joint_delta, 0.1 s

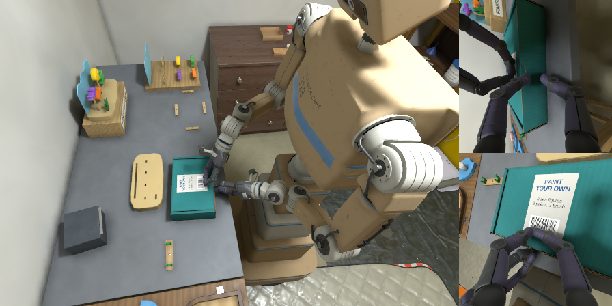R joints 8 1 -36 91 -20 -57 142, 385 11 72, 43 45 -79, 21 -89 -40, 0, tips 0 -10 146, 0 2 145. L joints 5 14 -82 83 47 -20 34, 333 25 41, 80 -37 -46, -50 0 -87, 14, tips 0 16 146, 0 -15 146. Torso joints 628. Base. Camera 402 512 926, -11 -59 -80, -99 10 7

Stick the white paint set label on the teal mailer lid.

R499498504499494495502500t500503498i500500500 L499503500505501498498506t500501500i500494502 B500500500
